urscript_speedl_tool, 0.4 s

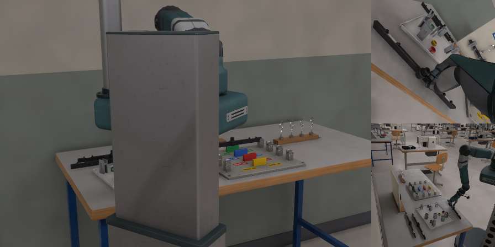R -65 572 1485, 11 99 4, -38 0 93, 3, tips 16 36 124, 21 54 125, 4 53 125. Base. Camera 593, 0 23 97, 100 1 0

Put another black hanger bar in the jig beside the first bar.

speedl(in_tool([0.092, 0.024, -0.114, -0.03, -0.01, -0.27]), a=5)
rq_move(255)
set_thumb([0.000, 0.000, 0.000])
set_index([0.000, -0.003, 0.001])
set_middle([0.000, -0.003, 0.000])
set_base([0.000, 0.000, 0.000])
